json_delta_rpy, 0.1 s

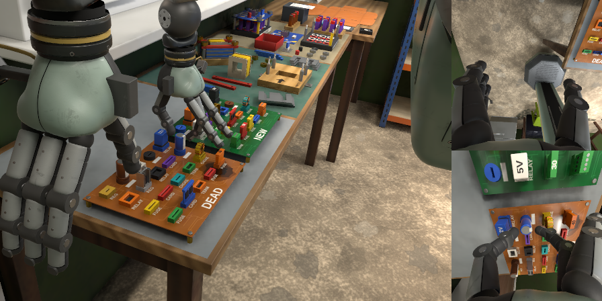R 513 -167 55, -3 0 -100, -100 3 3, 27, tips 0 -23 145, 23 98 133, 0 22 146, -23 97 134. L 399 270 216, 0 0 -100, 0 -100 0, 126, tips 0 76 145, 23 -74 147, 0 -74 147, -23 -74 147. Base. Camera 179 535 471, 27 -82 -51, -93 -36 8

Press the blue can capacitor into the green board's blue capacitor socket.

{"right": {"position": {"x": -0.2, "y": 0.1, "z": -2.3}, "grip": 0.22, "ring": {"ring_x": 0.0, "ring_y": -1.0, "ring_z": 1.1}}}
